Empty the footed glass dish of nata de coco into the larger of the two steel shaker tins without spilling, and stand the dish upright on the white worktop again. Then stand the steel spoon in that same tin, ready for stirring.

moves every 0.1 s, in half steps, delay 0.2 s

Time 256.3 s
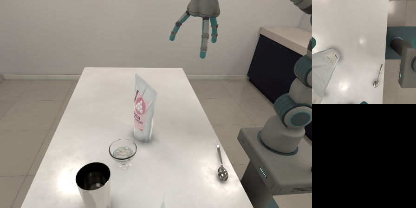C534 R547562458497600508590506456185t500394679i591553679m409553679e647526423

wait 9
R500500496500502500500t500501500i499500500m501500500
R497502472498514504500t500512500i490494500m510494500
R495506442495528508500
R492510418493538511500t500511499i491495499m509495499
R489514406492544514500t500507499i491495499m509495499
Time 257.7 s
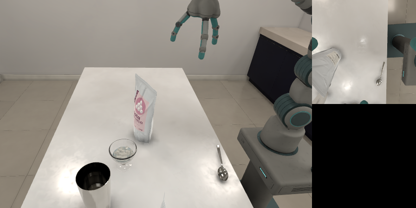C534 R547563454496600507586507450178t500401679i585549680m415549680e647526423

R486516401492548514500t500506500i490495500m509495500
R486520401491548515500t500506500i490494500m510494500
R482528403489548516500t500506500i495497500m504497500
R481530404489548516500t500507500i496497500m504497500
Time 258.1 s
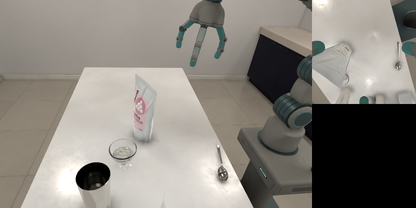C534 R544566433488599506563512423153t500412679i574543679m426543679e654526423

R477536406491548515500t500507500i497498500m504498500
R477538409490548518500t500499500i495497500m505497500
R473546411490546518500t500508501i483490500m517490500
R473548414490546518500t500503500i499500500m501500500
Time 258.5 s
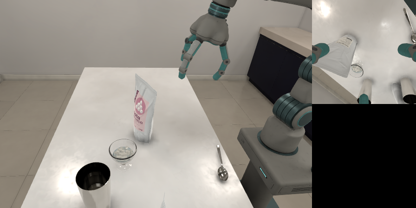C534 R539573412478597506530512405139t500420679i568539679m432539679e658526425

R471554415490546518500t500504500i498499500m503499500
R469556418490546518500i508505500m492505500
R463560424490546518500
R457562430489546521500i504502500m496502500
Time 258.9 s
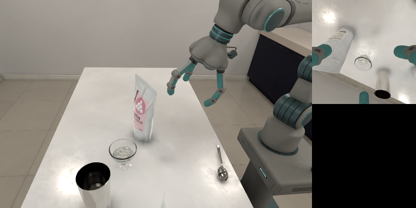C534 R533584394469594510493508401128t500423679i563536679m438536679e656526425

R451566439489546521500
R444568447489546521500
R434570458489544521500
R430568470489544521500
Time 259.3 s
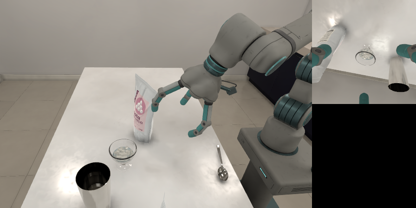C534 R523597379460590516458498409134t500423679i567538679m433539679e647527420

R426568482488542519500
R423568493490538518500
R421564502491534520500
R425558508492532517500
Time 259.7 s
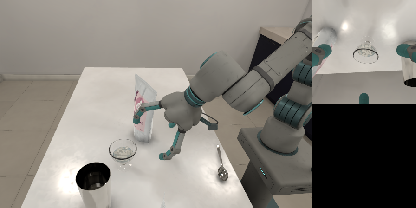C534 R507612374455586524432484428135t500423679i567538679m433539679e634530409

R440544509494524513500
R458532507495516510500
R476516507497508507500
hold
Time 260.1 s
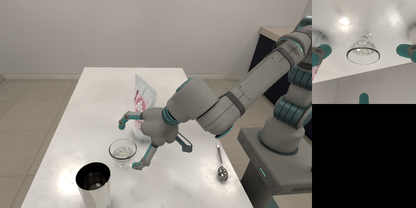C534 R493623374452583529421474445135t500423679i567538679m433539679e621536402

R498500501501500502500
hold
R500500500
hold
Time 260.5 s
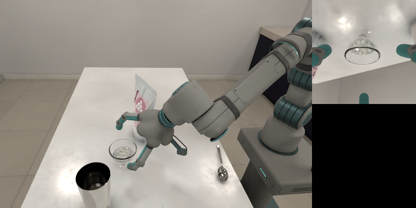C534 R491624375451582530420472447135t500423679i567538679m433539679e619538401

hold
R485518514
R469538526
R461546531
R457536529
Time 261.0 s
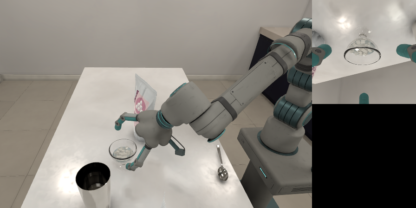C534 R489627377451582530420472447135t500423679i567538679m433539679e618538401

R457532529
R457528526t500506500i496498500m504498500
R461522524
R469518519i496498500m504498500
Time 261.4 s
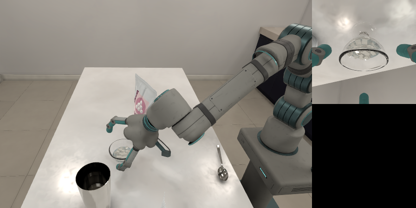C534 R480635383452582530420472447134t500423679i567538679m433538679e610542400

R482510513t500499500i499499500m501499500
Rt500503500i493496500m507496500
Rt500498500i498499500m502499500
Rt500504500i491495500m508495500
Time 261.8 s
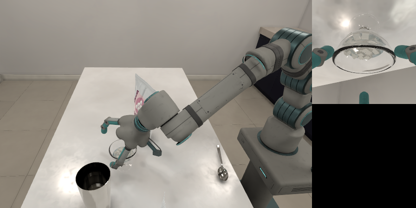C534 R474639387451582530420472447126t500428679i563536679m437536679e605545400

Rt500503500i496498500m503498500
Rt500511500i490494500m510494500
Rt500511500i490494500m510494500
R500500500t500512500i490494500m510494500
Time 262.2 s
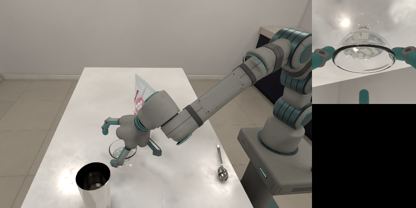C534 R474639387451582530420472447113t500431679i556532679m444533679e605545400

R500500500t500502499i497498499m502499499
Rt500507499i491493498m506496498
Rt500512497i484488495m512493496
Rt500515497i482486495m515492496
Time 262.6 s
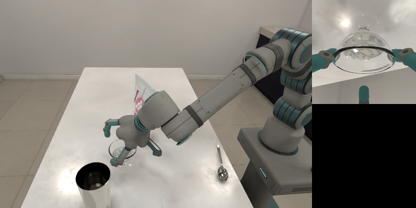C534 R474639387451582530420472447099t500438679i552532679m453527679e605545400

Rt500520496i478484494m516491496
Ri480482495
Rt500519497i482480495m505497499
Ri485478495
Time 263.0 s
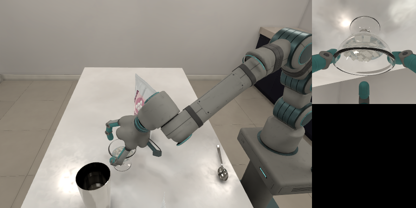C534 R474639387451582530420472447083t500440678i546534678m468518674e605546400

hold
Ri485476494
R500496500
R500494500
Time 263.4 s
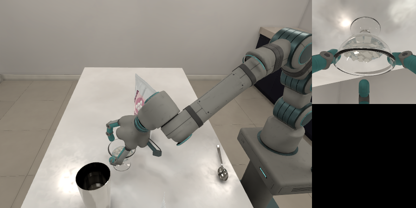C534 R474639387451582530420472447080t500441678i546534679m472517674e605545400

hold
Ri485476494
hold
hold
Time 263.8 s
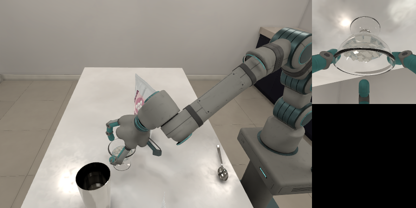C534 R474638387451582530420471447080t500441679i546533679m472517674e605545400

R499472498
R496442498500496500500i485476494
R487424494502486499500
R479428492505476497500
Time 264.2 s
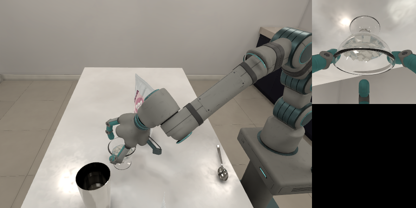C534 R474635387451582530420471447081t500440679i547533679m472517674e606545400

R469430488505470497500
R464438487505466497500i485476494
R462442488506464499500
R462442488506464499500
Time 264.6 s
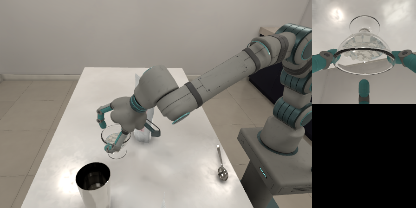C534 R468619384447582523431475432081t500440679i548532679m472517674e607543401

R463444485506464499500
R464446484506464499500
R469452484508464498500i485475494
R474458481508464498500
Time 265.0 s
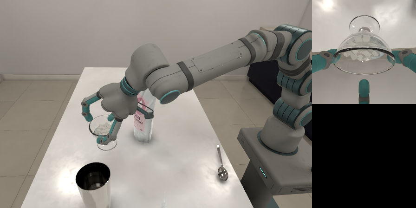C534 R460608381443582512452479415081t500440679i549532679m472517674e604544402

R477466479506464499500
R481470477506464499500
R484480474505464497500
R489484474505464497500
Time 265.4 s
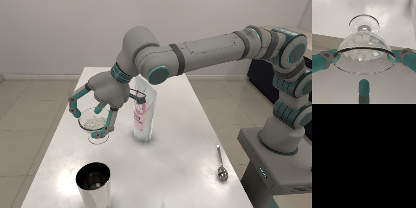C534 R454599376443582501477485404082t500440679i550531679m472517674e600546401

R493492474506466499500
R497496472506468499500
R499502475505474497500
R499502484503482498500
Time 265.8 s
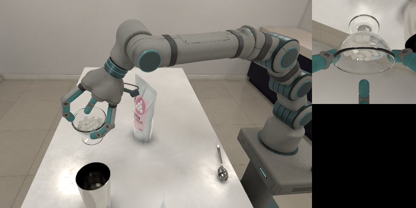C534 R452597370446583490503490401082t500440679i550531679m472517674e595549400

R500500493502490499500
hold
R502498499
hold
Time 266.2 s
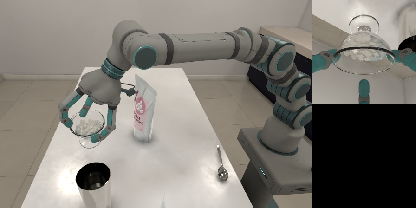C534 R452598367448584486515492401082t500440679i550531679m472517674e593552399

hold
hold
R501500502
hold
